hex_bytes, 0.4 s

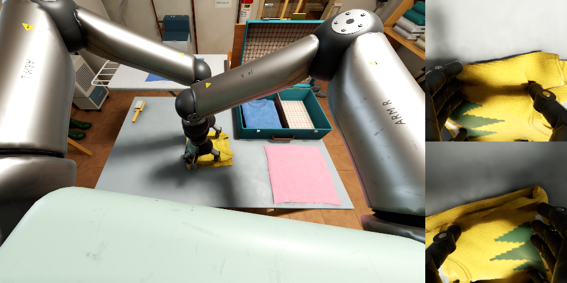R -41 546 256, 3 100 0, -99 3 12, 90, tips 0 -55 145, 23 58 147, 0 53 147, -23 53 147. L -31 546 374, 3 100 -1, 99 -3 -12, 87, tips 0 51 145, 23 -49 147, 0 -53 147, -23 -53 146. Base. Head 8 58. Camera 577, 0 85 53, 100 0 0

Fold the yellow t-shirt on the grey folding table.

7FF7B88038008008002CE8007B87FF80080E80780082D80180082C8027FF8487FA8008008003978008378018007D08018007D58028007CF802800800800800800
